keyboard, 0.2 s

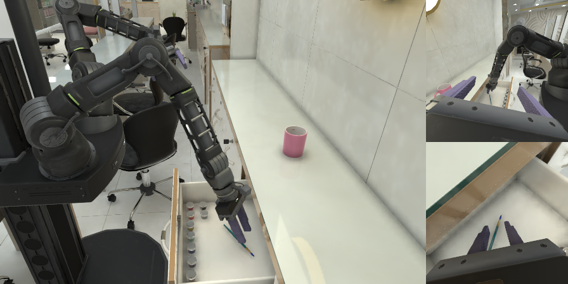R 102 709 658, 37 91 -16, -42 1 -91, 41. L -158 295 1036, 37 27 -89, -91 28 -29, 110. Camera 779, 0 50 87, 100 0 0

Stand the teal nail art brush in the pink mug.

R> d4 f23 w6 e1 j1
